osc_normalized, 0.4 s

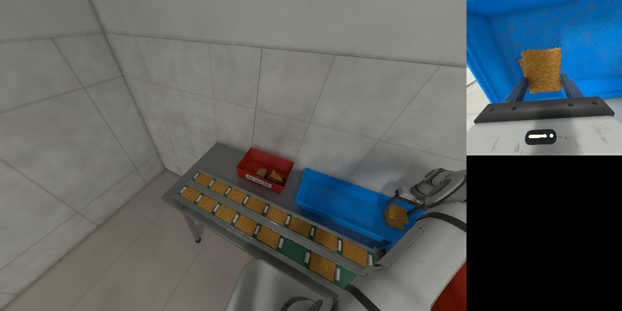R 689 -313 104, 0 0 -100, 6 100 0, 69. Base. Head 29 44. Camera -4 190 793, 63 36 -69, 49 -87 0

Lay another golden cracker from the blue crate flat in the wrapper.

[-0.299, 0.435, 0.073, -0.003, 0.007, -0.452, -0.23, 0.000, 0.000, 0.000, 0.000, 0.000]
